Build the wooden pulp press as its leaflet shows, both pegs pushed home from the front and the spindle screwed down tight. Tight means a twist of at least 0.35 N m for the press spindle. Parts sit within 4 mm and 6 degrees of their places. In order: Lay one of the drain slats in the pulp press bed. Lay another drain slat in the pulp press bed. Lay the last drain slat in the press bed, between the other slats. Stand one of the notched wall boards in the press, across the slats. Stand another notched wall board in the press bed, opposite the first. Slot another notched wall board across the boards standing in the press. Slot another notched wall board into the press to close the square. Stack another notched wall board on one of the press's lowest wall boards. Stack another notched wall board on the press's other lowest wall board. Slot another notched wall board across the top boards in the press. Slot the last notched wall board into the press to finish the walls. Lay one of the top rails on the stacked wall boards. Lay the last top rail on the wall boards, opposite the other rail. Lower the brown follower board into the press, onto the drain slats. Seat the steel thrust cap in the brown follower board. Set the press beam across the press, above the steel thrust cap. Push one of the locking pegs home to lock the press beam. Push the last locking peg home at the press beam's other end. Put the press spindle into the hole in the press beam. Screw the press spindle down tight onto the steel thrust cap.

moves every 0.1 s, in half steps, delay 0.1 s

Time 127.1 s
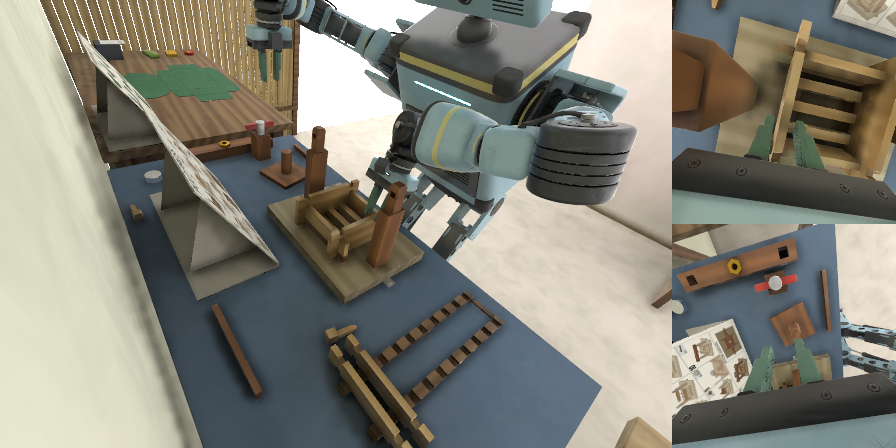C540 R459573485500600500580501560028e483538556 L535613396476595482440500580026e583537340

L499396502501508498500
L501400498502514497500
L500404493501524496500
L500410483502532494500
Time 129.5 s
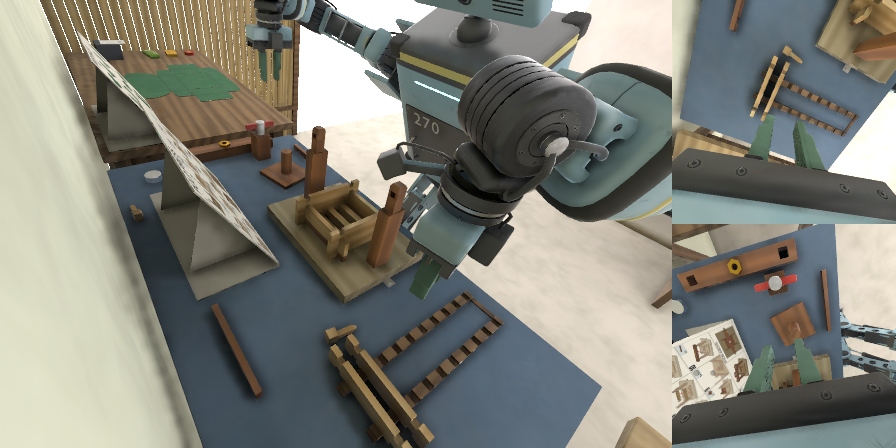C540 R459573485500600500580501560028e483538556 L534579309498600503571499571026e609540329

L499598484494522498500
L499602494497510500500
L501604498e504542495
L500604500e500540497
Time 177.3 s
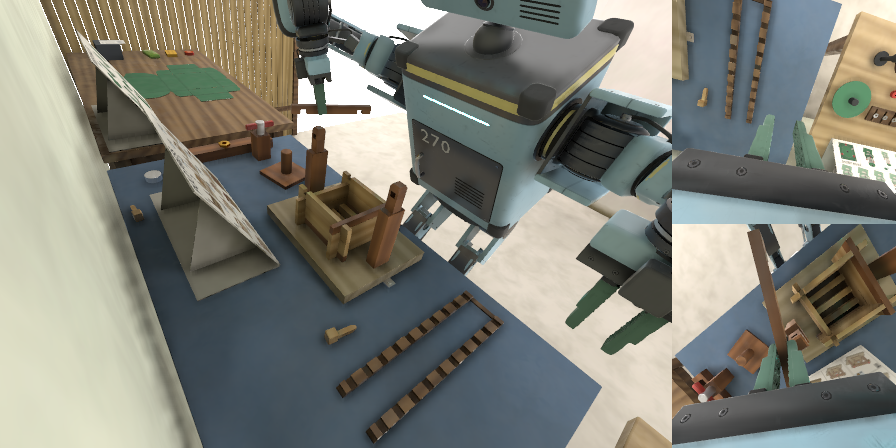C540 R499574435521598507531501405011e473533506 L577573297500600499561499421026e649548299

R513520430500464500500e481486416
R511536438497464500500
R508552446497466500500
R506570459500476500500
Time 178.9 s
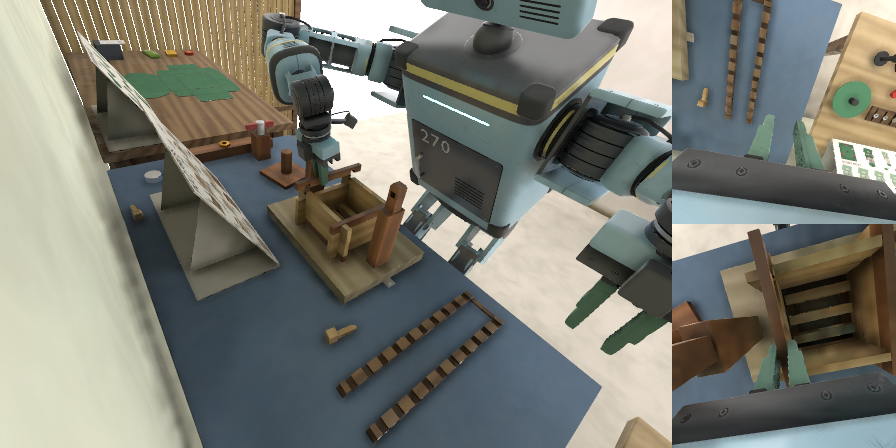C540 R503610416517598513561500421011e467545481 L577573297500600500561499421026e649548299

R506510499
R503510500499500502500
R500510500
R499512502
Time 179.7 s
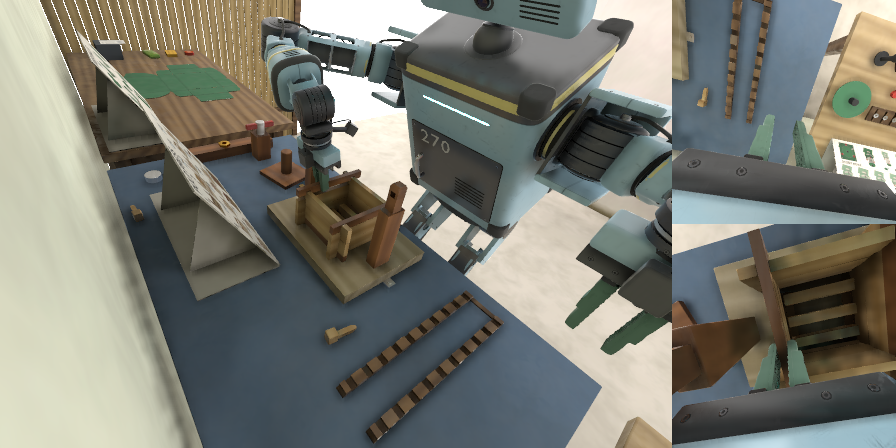C540 R504615416516598513561500421011e467548480 L577573297500600500561499421026e649548299

R500512500
R500510500
R500510500
R500508500
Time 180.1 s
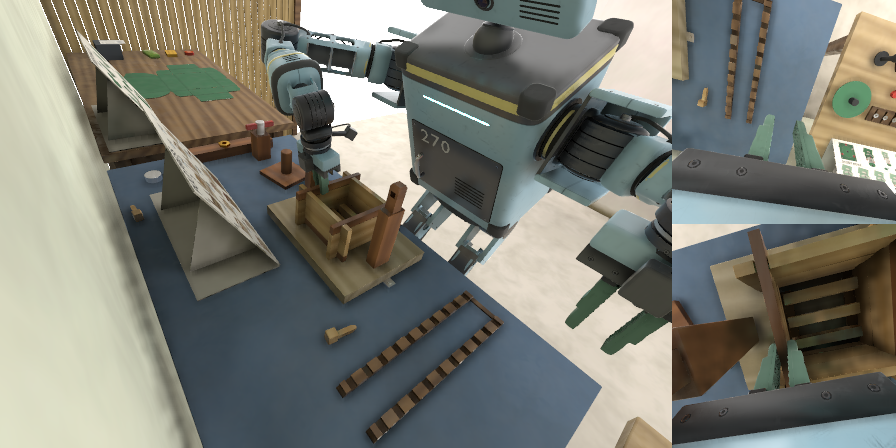C540 R504617416516598513561500421011e467549480 L577573297500600500561499421026e649548299

R500500500
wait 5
R500500500500500500515
hold
hold
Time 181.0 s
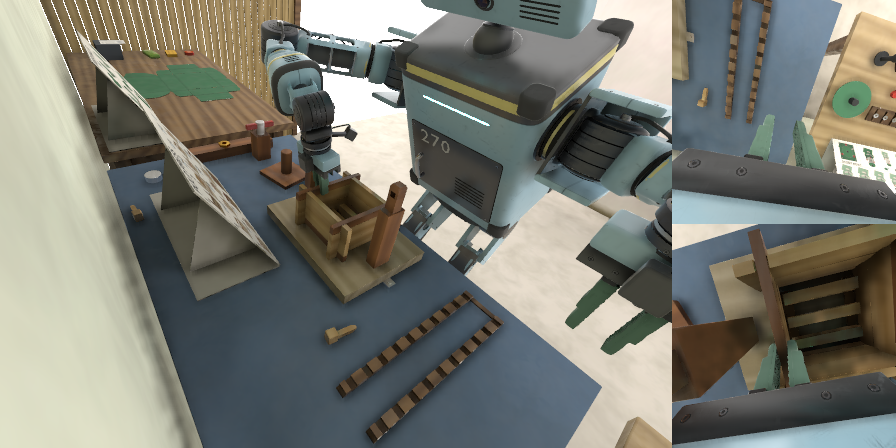C540 R504617416516598513561500421019e467549480 L577573297500600500561499421026e649548299

hold
hold
hold
R500466500500498500528
R500434500500494500500
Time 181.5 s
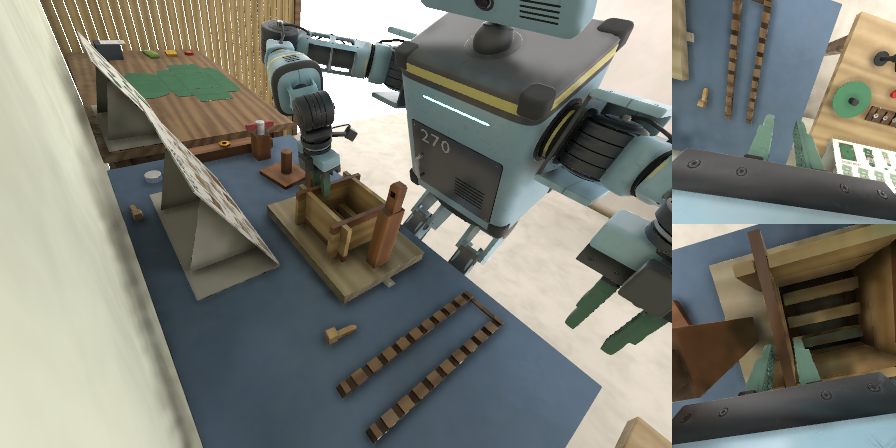C540 R504614416516598513562500421028e467548480 L577573297500600500561499421026e649548299

R500422500497482500500
R497424500497470500500
R496424502499466502500
R498426503498464503500e508458496
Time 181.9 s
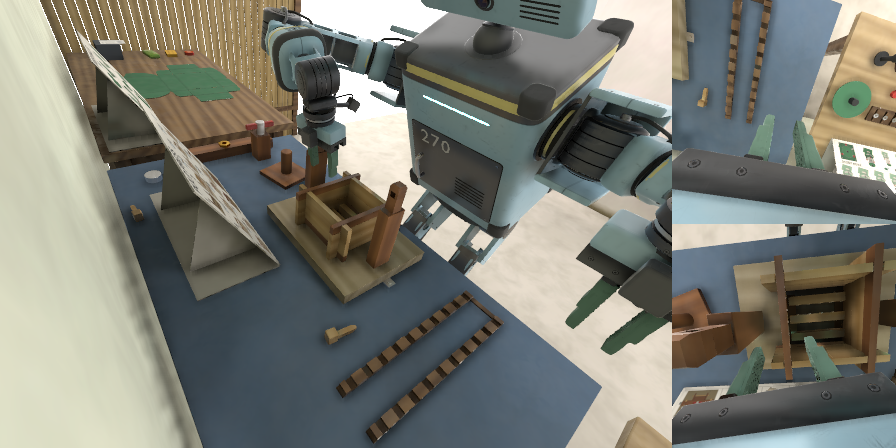C540 R503597416513598514576499435054e468540481 L577573297500600500561499421026e649548299

R496426505496464502500
R493426510496464502500
R487430520496464502500
R483434530496464502500
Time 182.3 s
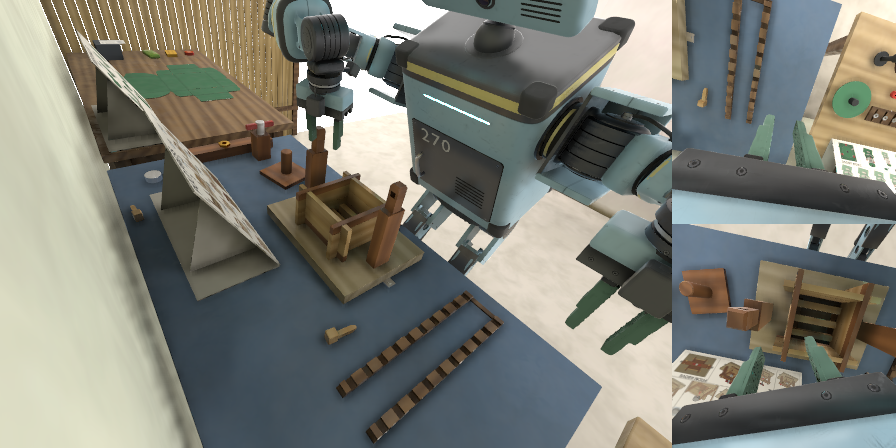C540 R501578420506599513592499462054e469532483 L577573297500600500561500421026e649547300

R476450542497464500500
R469466554497466500500
R466486562497466500500
R465502566496464502500
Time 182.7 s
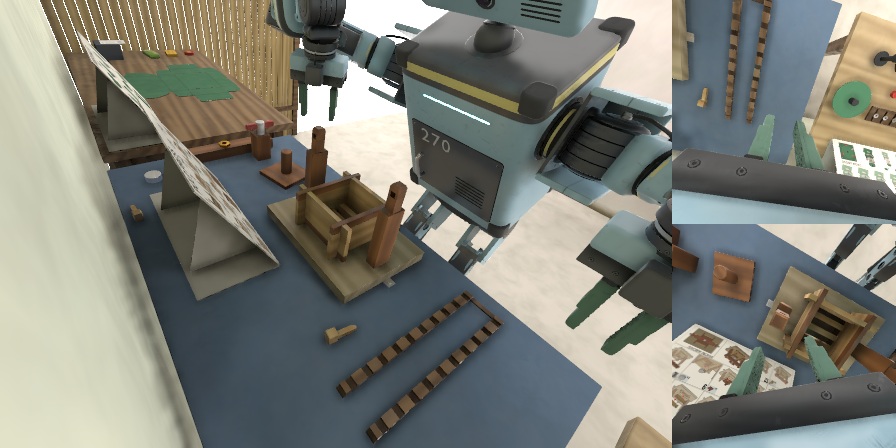C540 R494572432502599511599499488054e471533496 L577573297500600500561500421026e649547300

R465516564497464500500e514526581
R466526562497464500500e519528577
R468532559497464500500
R469538557497464500500
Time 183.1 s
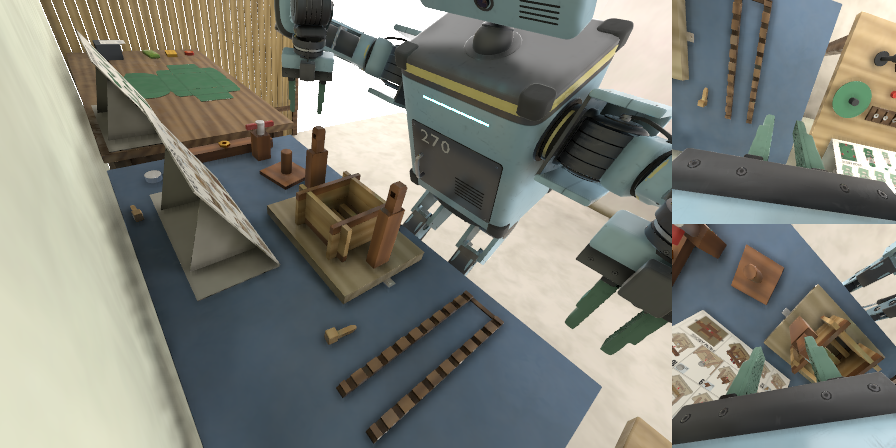C540 R487577444500600509599499513054e475540513 L577573297500600500561500421026e649548299

R472542554496464499500
R473546552497464498500
R473550550497466498500
R474552548496466499500
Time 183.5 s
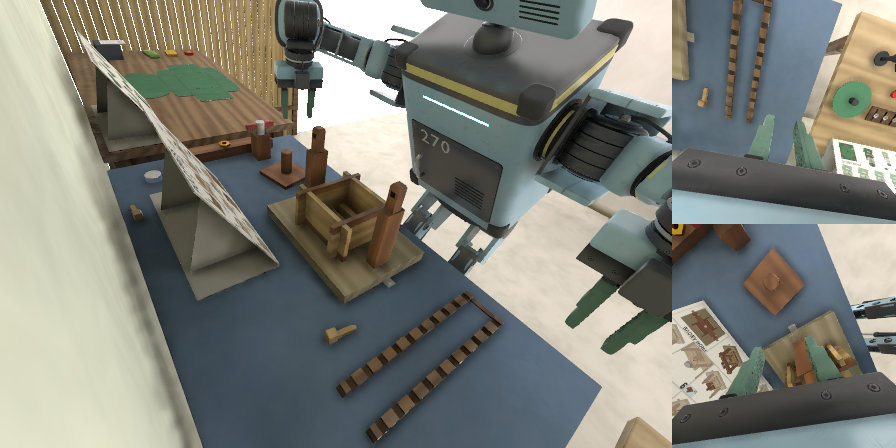C540 R481588455499600505592498539054e482548528 L577573297500600500561500421026e649548299

R475554546496464499500
R476556545498464499500
R478558543498464499500
R480560540497464498500
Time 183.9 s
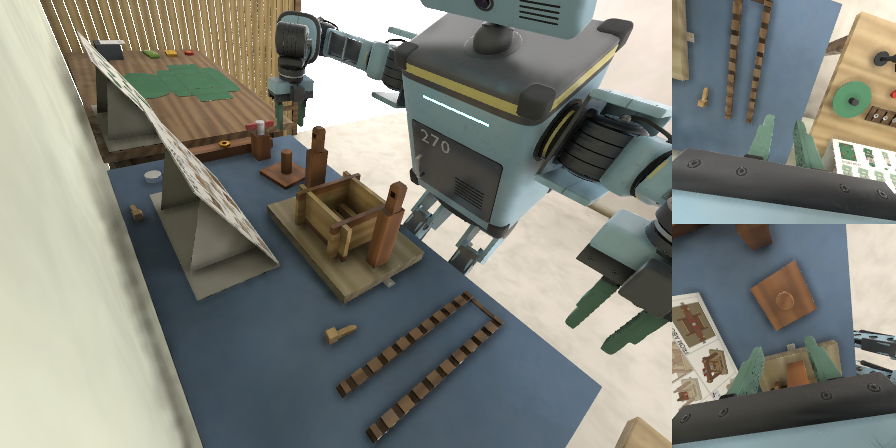C540 R476600465500600502578499563054e491552540 L577573297500600500561500421026e649548299

R484564535497466498500
R486568529497470498500
R490564520498480499500
R494554511
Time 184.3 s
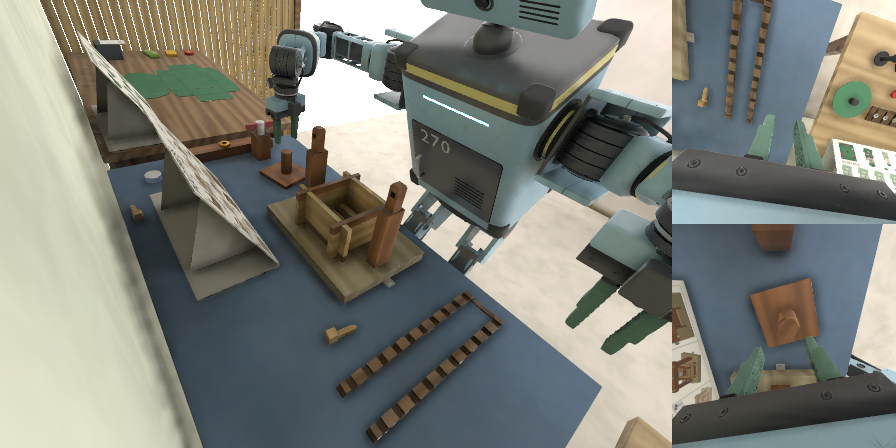C540 R473615472501600500562499578054e497554545 L577573297500600500561500421026e649548299

R498530503
hold
R500500500
hold
R499504502
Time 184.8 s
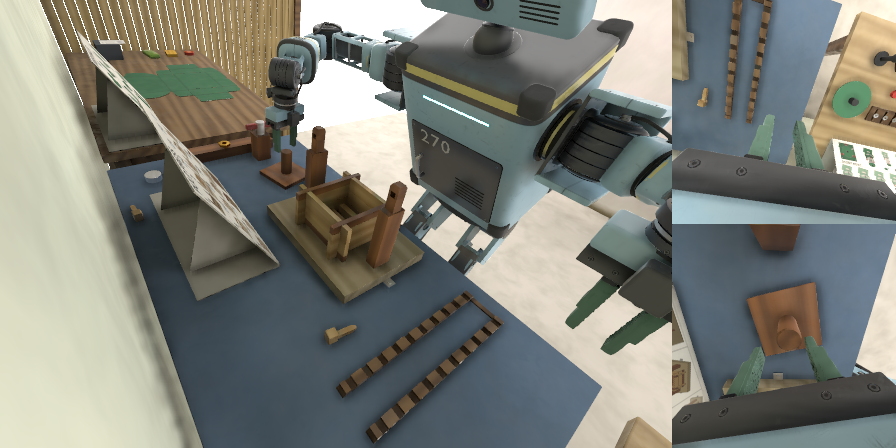C540 R472619472501600500562499578054e497554545 L577573297500600500561499421026e649548299

R501522508
R501542516
R500548513
R502544504
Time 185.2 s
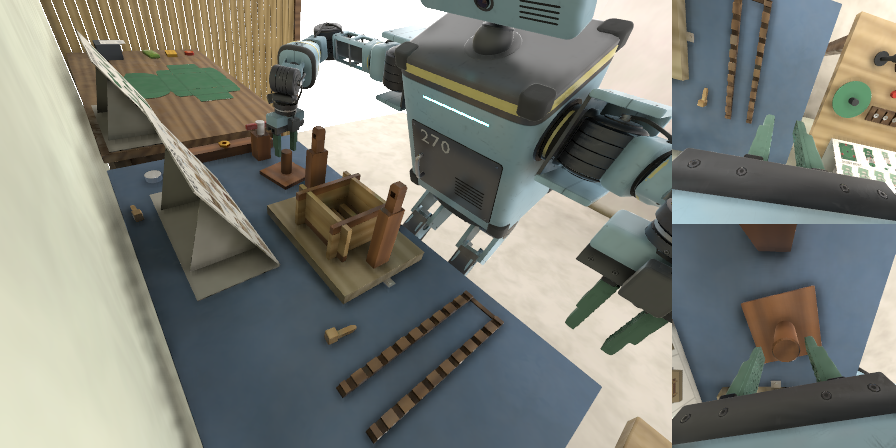C540 R472626475501600500562499578054e498555545 L577573297500600500561499421026e649548299

R500526500
R500508500
hold
hold
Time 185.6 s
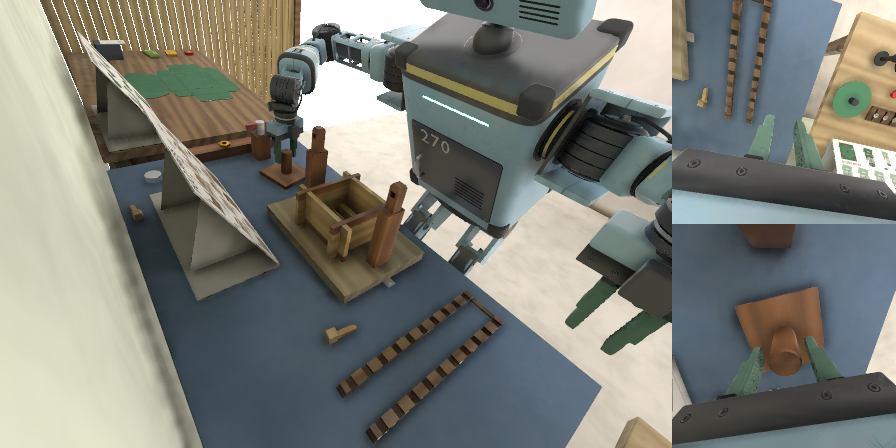C540 R473630475501600500562499578054e497555545 L577573297500600500561499421026e649548299

R500500500500500500460
R498500499500500500460
R500500500500500500460
R500500500500500500461
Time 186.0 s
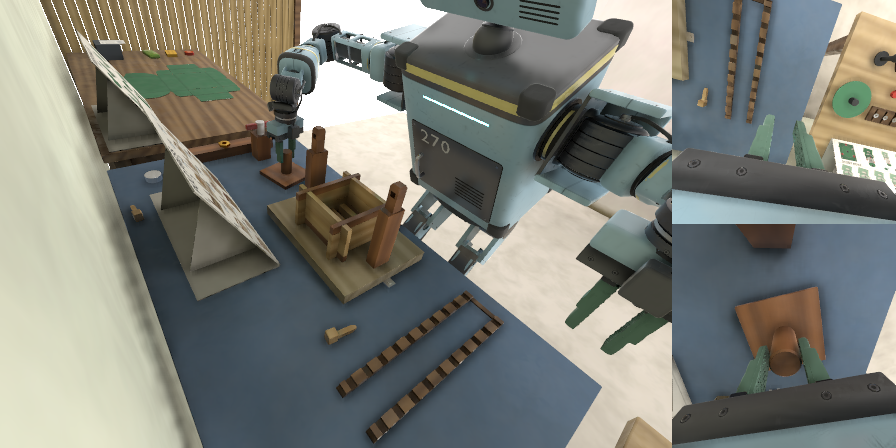C540 R472630475501600500562499578035e497555545 L577573297500600500561499421026e649548299

hold
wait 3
R502466497
R504430495500502500500
R507410488500504500500
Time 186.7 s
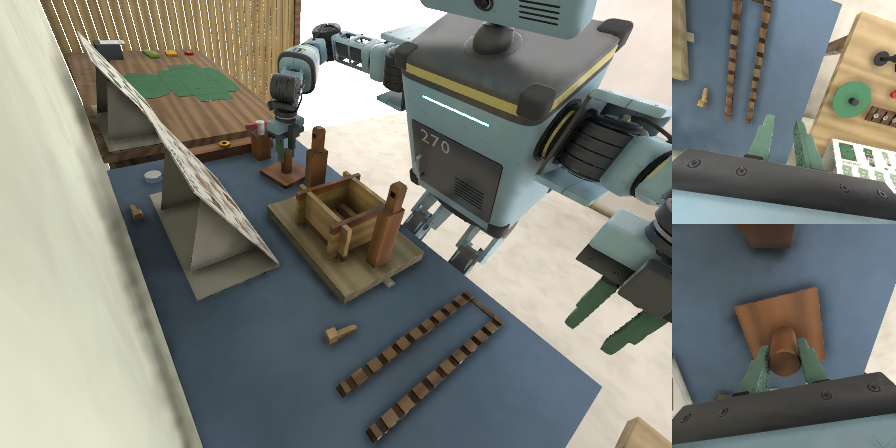C540 R473625474501600500562499578035e498554546 L577573297500600500561499421026e649548299

R512402481500504500500
R515400476500504500500
R518400473501504498500
R520402470501504498500
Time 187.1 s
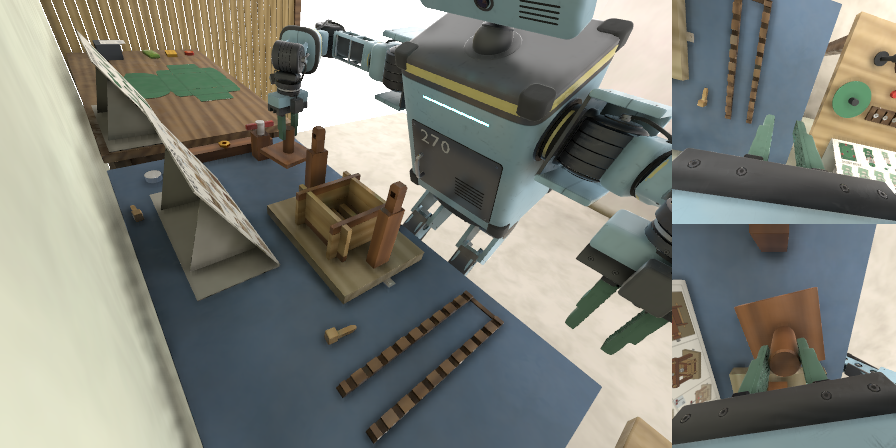C540 R475603470501600500565499576035e496553543 L577573297500600500561499421026e649548299

R520402467500506500500
R521402466498506499500
R522404464498504499500
R524408461500504500500
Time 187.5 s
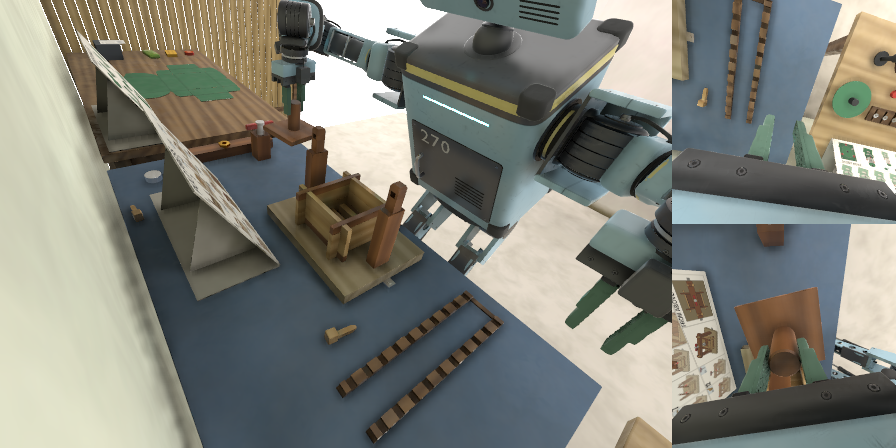C540 R480581463502600500568499574035e487549535 L577573297500600500561499421026e649548299

R529410454500506500500e464444445 Le501500498
R535420446500506500500e467434438
R543426437500506500500e465438426
R550446427e466448419
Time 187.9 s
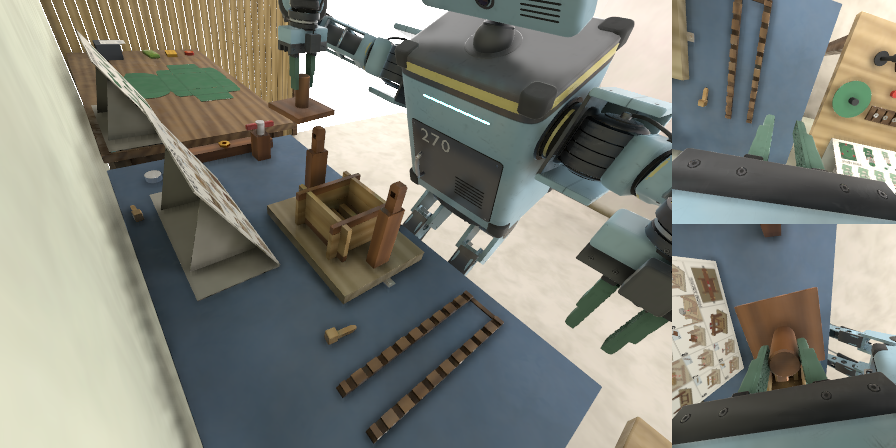C540 R488561451501600501571499570035e479538521 L577573297500600500561499421026e649549299

R553458420498504499500e471450413
R554476418498506499500e479452412
R557488415
R558496413500504500500
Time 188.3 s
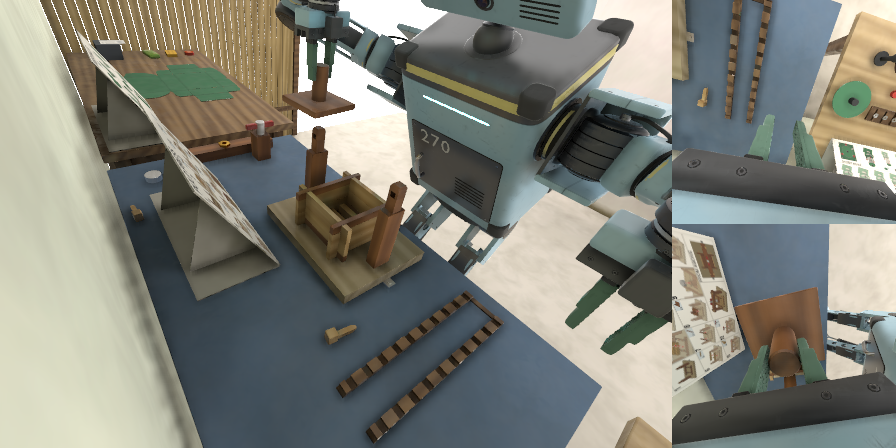C540 R499555435502600500573499568035e473527500 L577573297500600500561499421026e649548299

R558504413500506500500
R555518417498506499500e500476407
R552534421498504499500e502486414
R544556435499504502500e501500426
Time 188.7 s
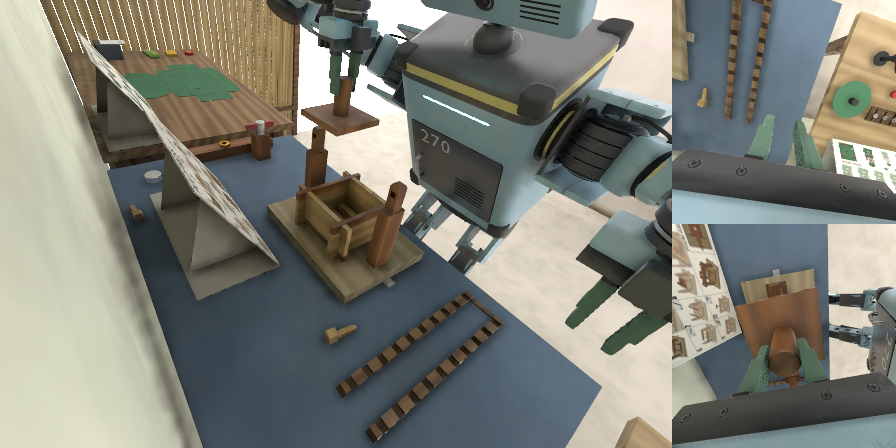C540 R512558416502600501576498565035e473521478 L577573297500600500561499421026e649549299

R533578450499504502500e497516440
R521592466498504499500e491534458
R510598483498504499500e488542476
R502600494498504499500e487548488
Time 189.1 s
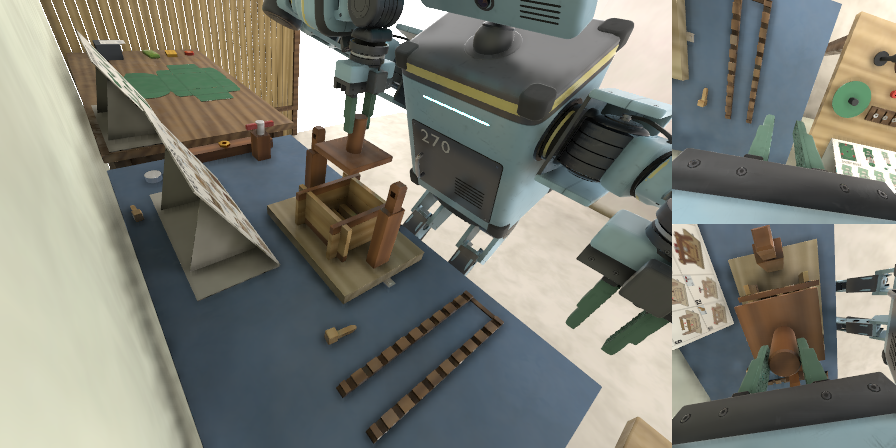C540 R518575406501600500578499563035e472527468 L577573297500600500561499421026e649549299

R500592500500504500500e487548490
R500570500500502500500e490534497
R500544500e494522498 Le501494498
R499522502
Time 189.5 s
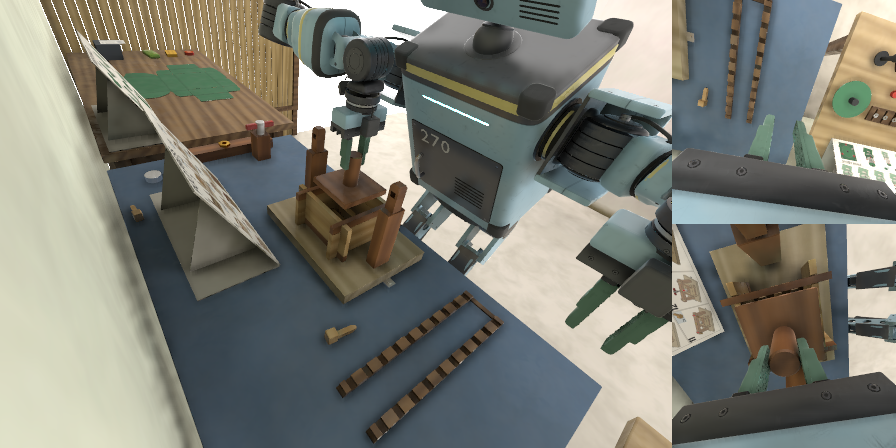C540 R519593406502600500579499561035e470535466 L577573297500600500561499421026e649548299

hold
hold
hold
hold
R500504500
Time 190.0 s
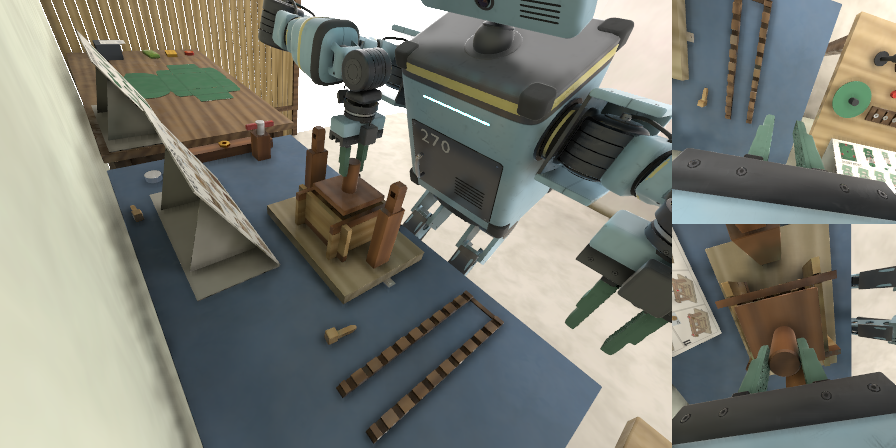C540 R519595406502600500579499561035e470536466 L577573297500600500561499421026e649548299

R499508502
R499510502500498500500
R500510500
R500510500
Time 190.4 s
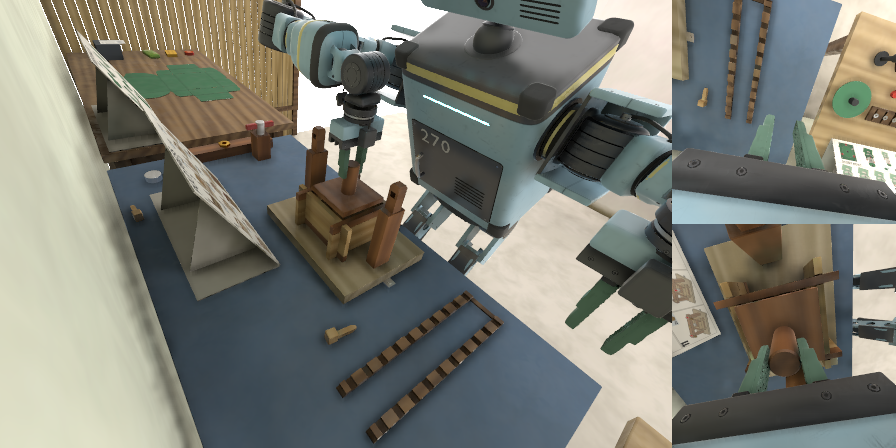C540 R519597406502600500579499562035e469537466 L577573297500600500561499421026e649548299

R502510501
R502510501
R500510500
R500510500
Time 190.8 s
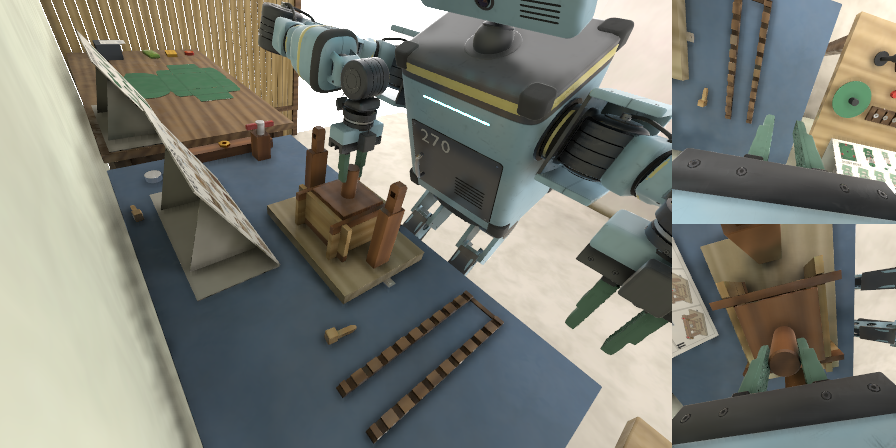C540 R519599407501600500579499562035e469538466 L577573297500600500561499421026e649548299

R500510500
R500510500
R500510500
R500510500
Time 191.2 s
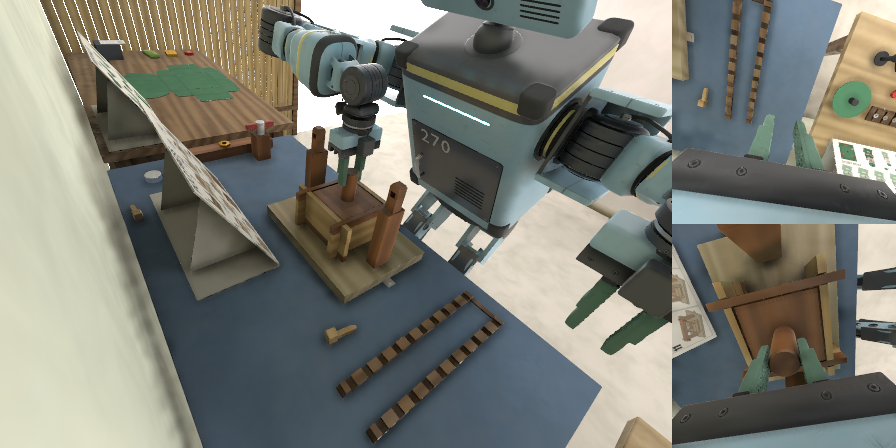C540 R519602407502600500579499562035e469540466 L577573297500600500561499421026e649548299

R500510500
R500510500
R500510500
R500510500
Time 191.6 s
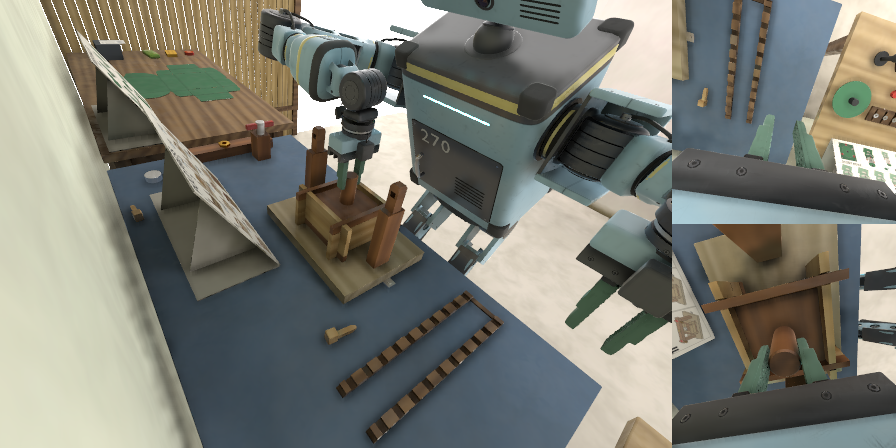C540 R519604407502600500579499562035e469541466 L577573297500600500561499421026e649548299

R500510500
R500510500
R500510500
R500510500
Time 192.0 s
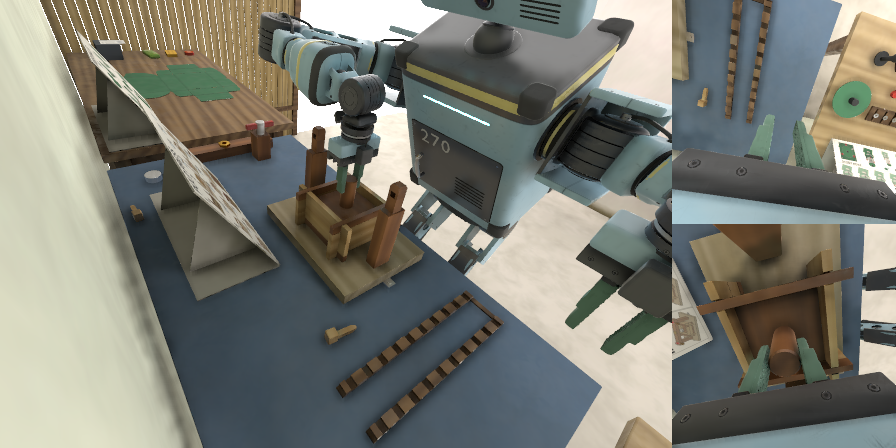C540 R519607407502600500579499562035e468543465 L577573297500600500561499421026e649548299

R500510500
R502510501
R502510501
R500510500
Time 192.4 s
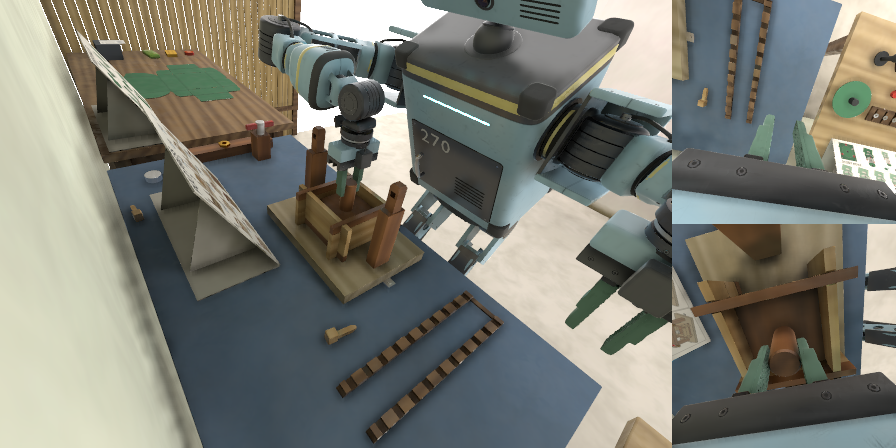C540 R519609407502600500579499562035e468545465 L577573297500600500561499421026e649548299

R498510499
R500510500e499498502
R500510500
R500510500
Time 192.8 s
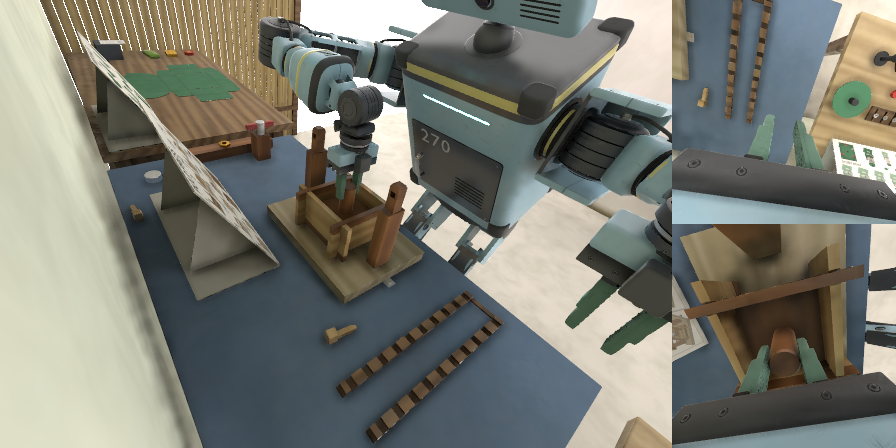C540 R519612407502600500579499562035e468545465 L577573297500600500561499421026e649548299

R500510500
R500510500
R502510501
R502510501
